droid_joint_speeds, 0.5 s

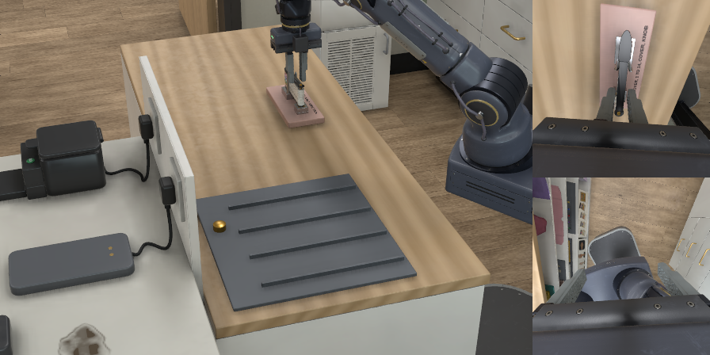R joints -30 -13 4 114 -16 90 53, 252 -170 281, 0 0 -100, -31 -95 0, 110. L joints 8 46 23 72 -39 74 -9, 566 204 94, -4 3 -100, -54 -84 0, 18. Torso joints 495. Base. Camera -667 1672 1000, 57 -63 -53, -75 -66 -2

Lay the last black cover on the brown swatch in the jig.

[0.00, 0.00, 0.00, 0.00, 0.00, 0.00, 0.00, 0.00, 0.01, -0.03, 0.01, 0.03, 0.00, -0.03, 0.00, 0.93, 0.000, 0.000, 0.000, 0.000]
